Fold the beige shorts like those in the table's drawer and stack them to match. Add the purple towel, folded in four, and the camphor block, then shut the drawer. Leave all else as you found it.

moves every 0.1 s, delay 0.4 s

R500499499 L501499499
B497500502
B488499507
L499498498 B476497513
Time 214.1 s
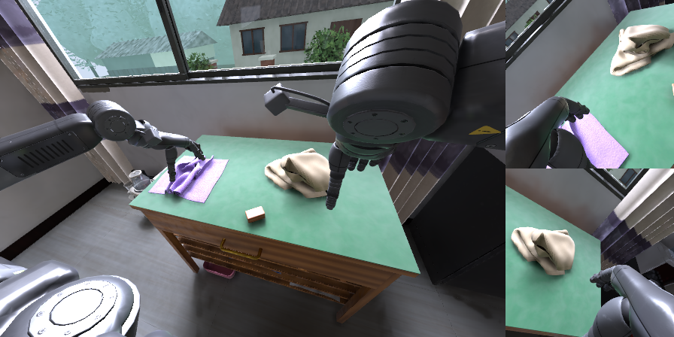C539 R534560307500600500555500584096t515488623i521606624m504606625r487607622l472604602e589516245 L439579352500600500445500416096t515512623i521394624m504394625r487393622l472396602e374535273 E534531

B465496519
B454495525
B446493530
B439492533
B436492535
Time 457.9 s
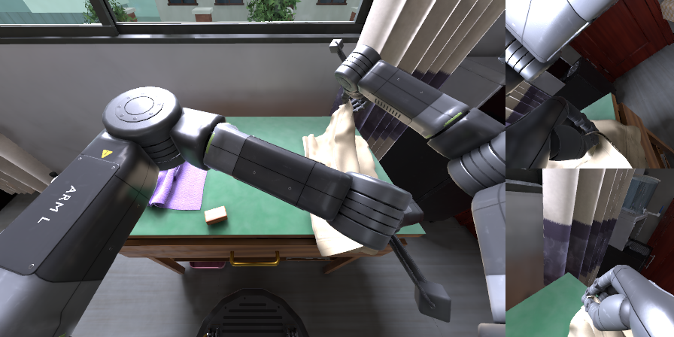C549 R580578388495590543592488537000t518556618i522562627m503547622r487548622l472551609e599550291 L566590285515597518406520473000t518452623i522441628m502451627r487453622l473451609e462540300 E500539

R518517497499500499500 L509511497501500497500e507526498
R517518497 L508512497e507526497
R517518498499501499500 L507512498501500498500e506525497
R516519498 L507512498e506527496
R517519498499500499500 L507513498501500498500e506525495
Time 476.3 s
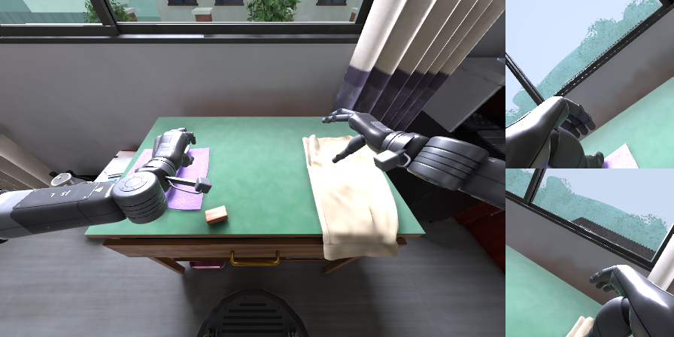C549 R554576340464580548483444581096t515490624i521604625m504604626r487605621l472603603e634554244 L453586338499576565501565424034t515478624i521429625m504429625r488428622l473426609e377562268 E500539

B456477500
B451474500
B446472500
B442470500
B441469500
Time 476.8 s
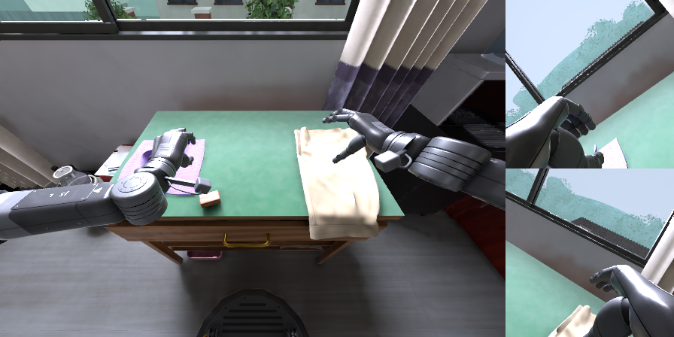C549 R554576339464580548483444581096t515490624i521604625m504604626r487605621l472603603e633553246 L453586338499576565501565424034t515478624i521429625m504429625r488428622l473426609e376562269 E500539

L500499499 B439468500
B437467500
B437468500
B439468500
B442469500
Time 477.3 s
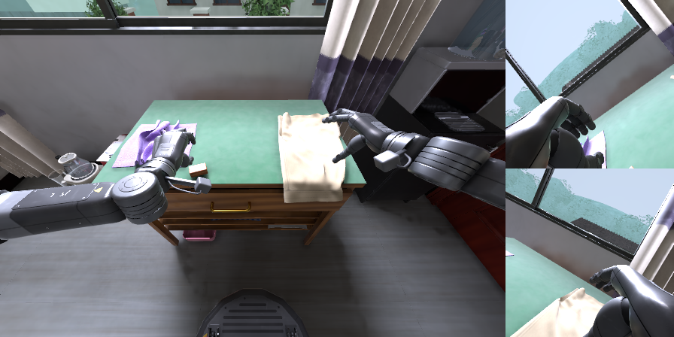C549 R554576340464580548483444581096t515490624i521604625m504604626r487605621l472603603e633554248 L453586338499576565501565424034t515478624i521429625m504429625r488428622l473426609e375562271 E500539

B445471501
B450474500
B455477500
B460480500
B467483500
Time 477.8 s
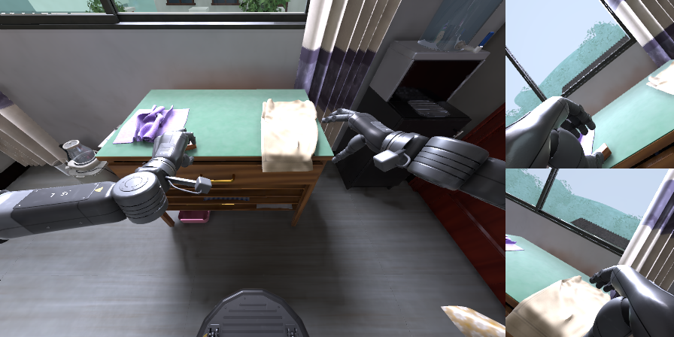C549 R554576340464580548483444581096t515490624i521604625m504604626r487605621l472603603e632554248 L453586339499576565501565424034t515478624i521429625m504429625r488428622l473426609e375562271 E500539

B475487500
B482491500
B490495500
hold
hold
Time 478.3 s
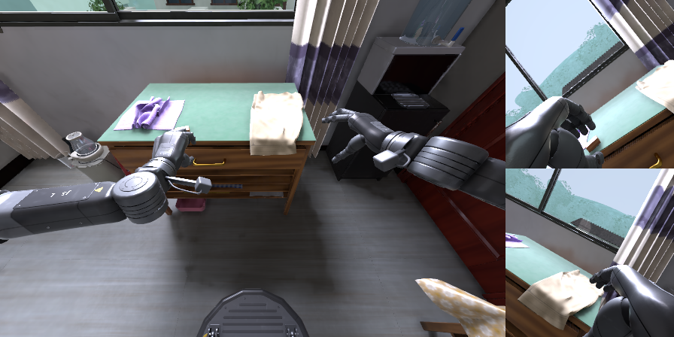C549 R554576340464580548483444581096t515490624i521604625m504604626r487605621l472603603e633554247 L453586339499576565501565424034t515478624i521429625m504429625r488428622l473426609e376563270 E500539

hold
hold
hold
L499508505
L498520513501500500500
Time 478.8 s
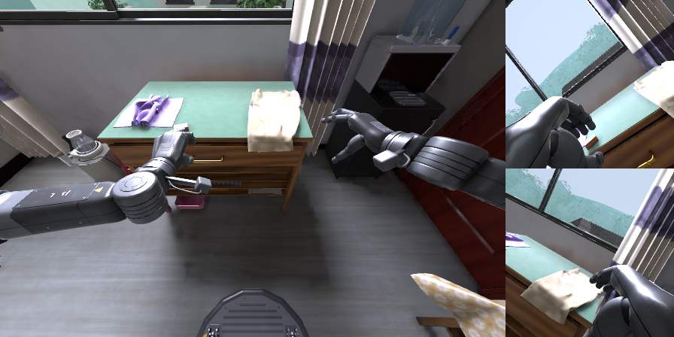C549 R554576340464580548483444581096t515490624i521604625m504604626r487605621l472603603e634554245 L453586339499576565501565424034t515478624i521429625m504429625r488428622l473426609e377562268 E500539

L497533522502500500500
L496539526
L496542528502500500500e509517506
L497542528502500500500e511517508
L498541527502500500500e513518509
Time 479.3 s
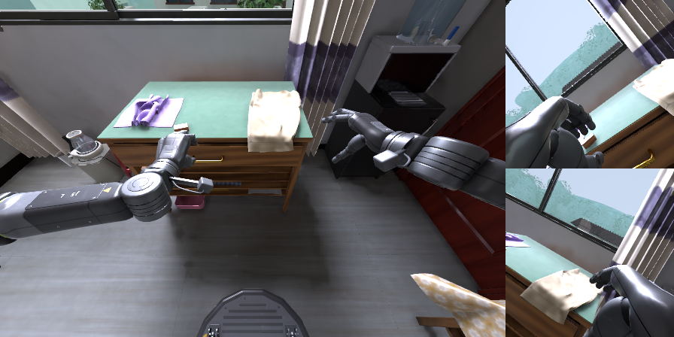C549 R554576340464580548483444581096t515490624i521604625m504604626r487605621l472603603e634554245 L453591342499576565501565424034t515478624i521429625m504429625r488428622l473426609e377564268 E500539

L498542528502500499500e515520509
L498541528e517519510
L498541528e519519511
L499537525e519518511
L500531521
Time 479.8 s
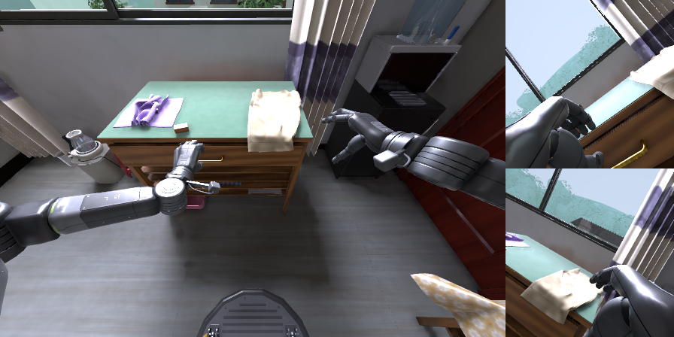C549 R554576340464580548483444581096t515490624i521604625m504604626r487605621l472603603e634554245 L452613357499574568500568426034t515478624i521429625m504429625r488428622l473426609e382573271 E500539

L500523516
L500516511
L499507506
L500502501
hold
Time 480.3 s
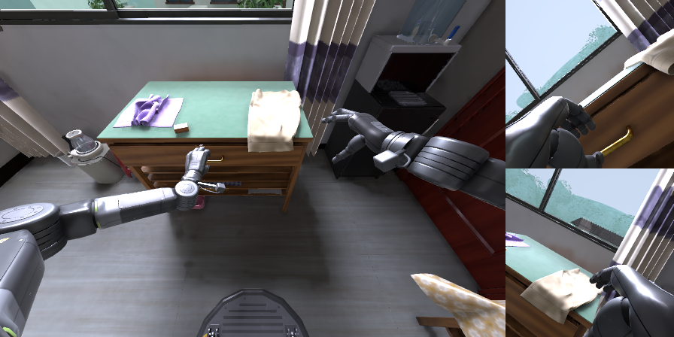C549 R554576340464580548483444581096t515490624i521604625m504604626r487605621l472603603e634554244 L451631369499573568501568427034t515478624i521429625m504429625r488428622l473426609e391582276 E500539

hold
L499499500
L499501502
L499503504
L500504504
L500503503
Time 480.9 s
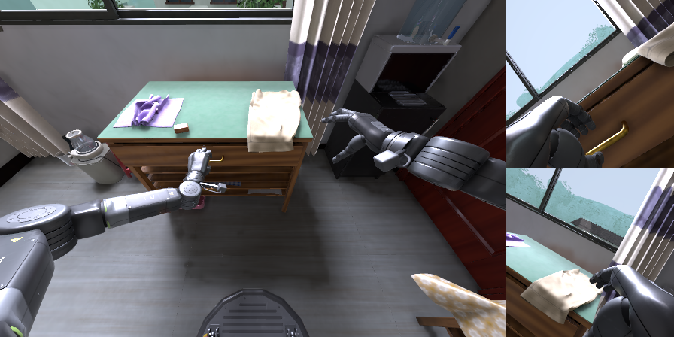C549 R554576340464580548483444581096t515490624i521604625m504604626r487605621l472603603e634554244 L451635372499573568501568427034t515478624i521429625m504429625r488428622l473426609e393585277 E500539

L500503503
L500503503
L499503504
L499503504
L499504503
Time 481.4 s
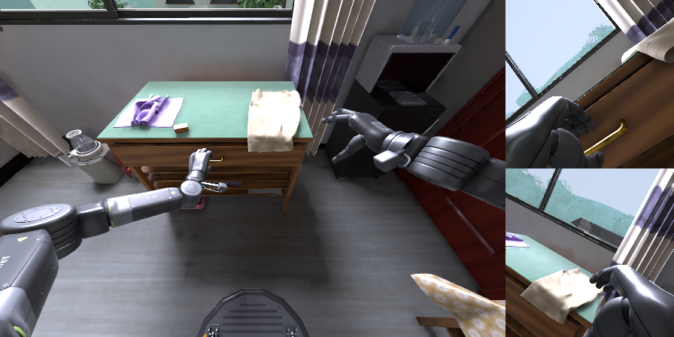C549 R554576340464580548483444581096t515490624i521604625m504604626r487605621l472603603e634554244 L451637374499573568501568427034t515478624i521429625m504429625r488428622l473426609e395586278 E500539

L499504503
L499504503
L500503503
L500504503
L500503503500499500500e505499505
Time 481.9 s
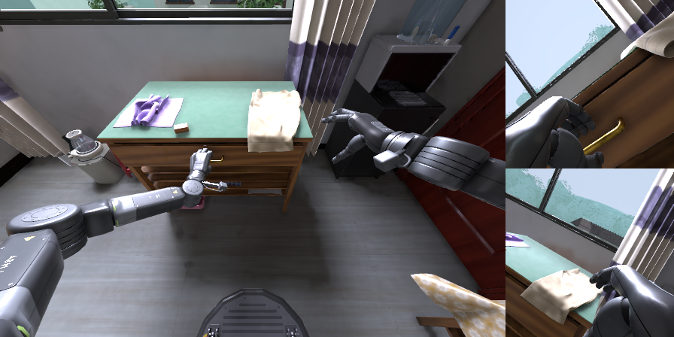C549 R554576340464580548483444581096t515490624i521604625m504604626r487605621l472603603e634554244 L451639376499573568501568427034t515478624i521429625m504429625r488428622l473426609e396587278 E500539

L499504504e505499505
L499503504e505500503
L500503503
L499503503
hold
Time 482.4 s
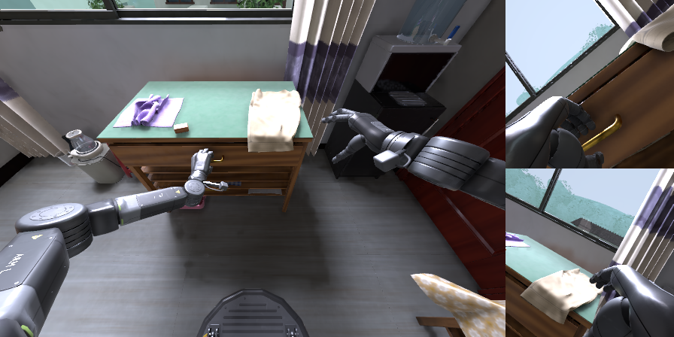C549 R554576339464580548483444581096t515490624i521604625m504604626r487605621l472603603e634554244 L451641378499573568501568427034t515478624i521429625m504429625r488428622l473426609e398588279 E500539

hold
L500499500
hold
hold
hold
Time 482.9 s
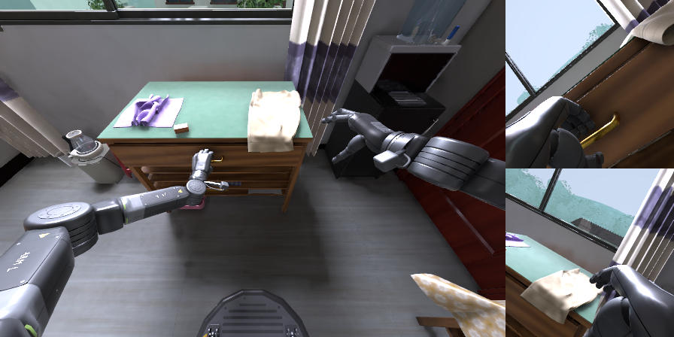C549 R554576340464580548483444581096t515490624i521604625m504604626r487605621l472603603e634554244 L451644379499573568501568427034t515478624i521429625m504429625r488428622l473426609e400589280 E500539

hold
hold
L499499500
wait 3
Lt500496500i500505500m500504500r500505500l500504500
Lt500495500l500505500
Li500505500m500504500r500505500
Lt500496500i500505500m500505500r500505500l500505500
Lt500497500i500505500r500505500l500505500
Lt500497500i500505500m500505500r500505500l500505500
Lt500496500i500505500m500505500r500505500l500506500
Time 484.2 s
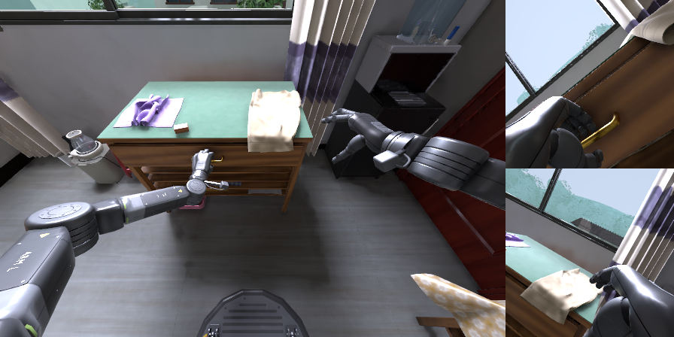C549 R554576340464580548483444581096t515490624i521604625m504604626r487605621l472603603e634554244 L451644380499573568501568427026t515474624i521433625m504432625r488432622l473430609e401589280 E500539

Li500505500m500505500r500505500l500506500
Lt500496500i500506500m500505500r500506500l500506500
Lt500496500i500501499m500505500r500500499l500506500
Lt500496500i500500499m500500499r500499499l500506500
Lt500496500m500499499
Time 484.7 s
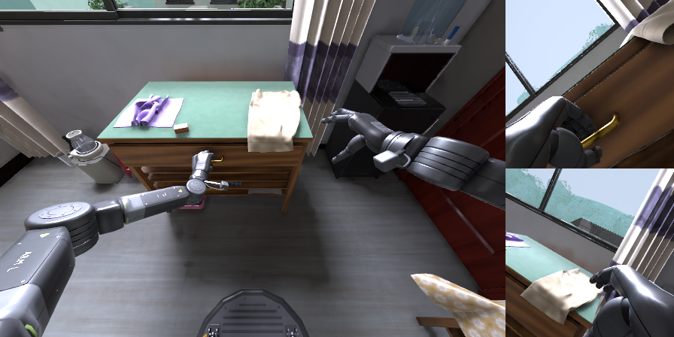C549 R554576340464580548483444581096t515490624i521604625m504604626r487605621l472603603e634554244 L451644380499573568501568427015t515469624i521440626m504439625r488439622l472438609e401589280 E500539

Lt500496500
Lt500496500
Lt500496498i500503499l500498499
Lt502479491i499512496m501506498r500503499
L500498499500500500500t505465481i499520491m501511495r501505498
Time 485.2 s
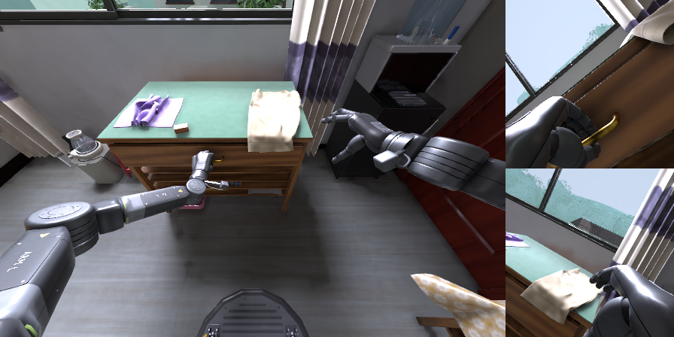C549 R554576340464580548483444581096t515490624i521604625m504604626r487605621l472603603e634554244 L451644380499573568501568427008t515464624i521441625m504440625r487439622l472446610e401589280 E500539

L500498499t506461477i498523489m501513494r501507498l500501500
hold
Li496522490l501502499
Lr500507498l501503499
hold
L500496498
hold
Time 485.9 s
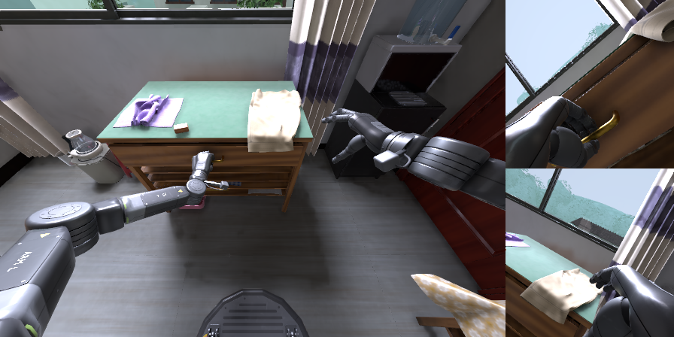C549 R554576339464580548483444581096t515490624i521604625m504604626r487605621l472603603e634554244 L450644380498573568501568427002t516459623i524443625m505442624r488440621l473444609e401589280 E500539

Li500522489r501508497l502503499
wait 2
Lt506462477r501506498l501501500
L500496492
L500496485
L500496477
L500496472
L500496469
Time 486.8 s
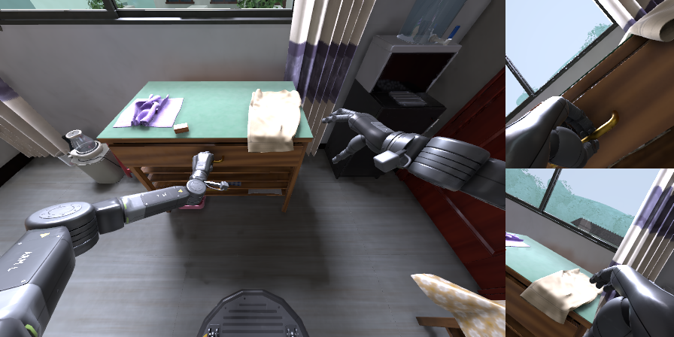C549 R554576339464580548483444581096t515490624i521604625m504604626r487605621l472603603e634554244 L451644380498573568500568427001t516459623i520443625m505443624r487441622l472444609e401589280 E500539

L500496469
L500496469
L500496469
L500496468
L500496468
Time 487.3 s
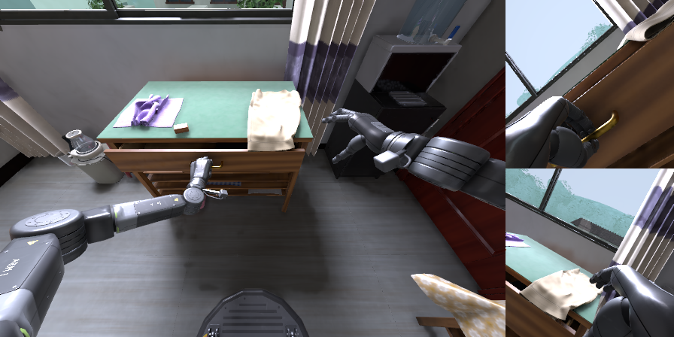C549 R554576339464580548483444581096t515490624i521604625m504604626r487605621l472603603e634554244 L451644370498573568500568427001t516459623i520443625m505442624r487441622l472444609e396590275 E500539

L500496469
L500496469
L500496469
L500496468
L500496468
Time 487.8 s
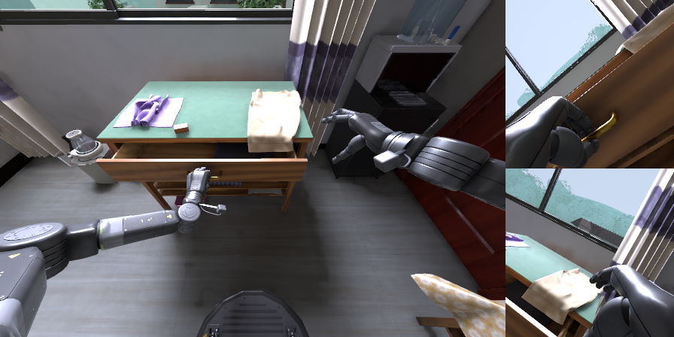C549 R554576339464580548483444581096t515490624i521604625m504604626r487605621l472603603e634554244 L451644355498573568500568427001t516459623i520443625m505442624r487441622l472444609e390591269 E500539

L500496468
L500496468
L500496468
L500496468
L500496469
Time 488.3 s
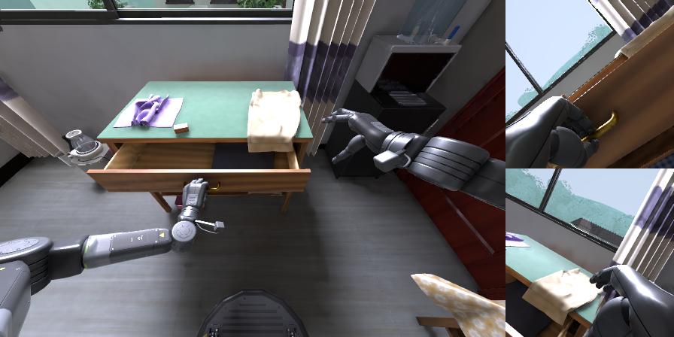C549 R554576339464580548483444581096t515490624i521604625m504604626r487605621l472603603e634554244 L451644341498573568500568427001t516459623i520443625m505442624r487441622l472444609e385592262 E500539

L500496469
L501496468
L501496468
L500496468
L500496468
